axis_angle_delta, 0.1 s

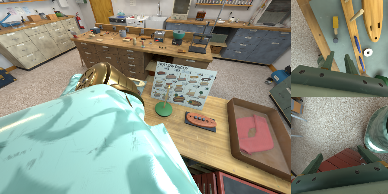R 16 -340 734, -37 -26 -89, 9 94 -31, 110. L -140 612 923, 0 0 -100, 94 34 0, 34. Base. Head 69 48. Camera 61 74 1483, 24 62 -75, 93 -36 0

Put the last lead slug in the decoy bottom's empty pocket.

right position: 0.0 0.0 0.0
left position: -2.3 1.9 -0.6; rotation: 0.00 0.00 1.00 2.0
base: 0.0 0.0 0.0
